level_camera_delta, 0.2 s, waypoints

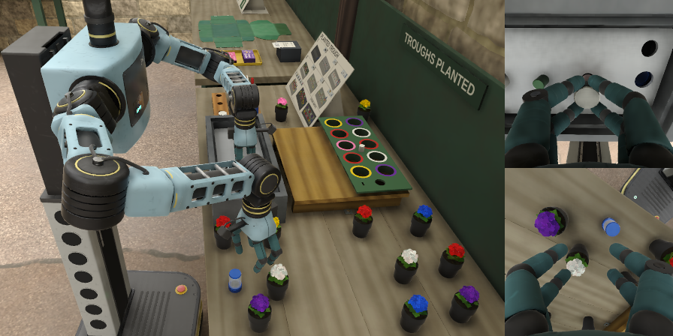R 22 710 656, 0 100 1, -61 -1 80, 48, tips 19 -33 131, 19 32 131, -19 32 131, -19 -32 131. L -7 743 1055, 0 100 1, 13 1 -99, 3, tips 19 7 130, 19 -13 130, -19 -14 130, -19 10 130. Base. Camera 862, 1 59 81, 100 -2 0

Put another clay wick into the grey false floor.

R500500500500500500501t500500500i500501501m500501501r500499501 L500520500500500500497t500493497i500511496m500512496r500489495 B500500500
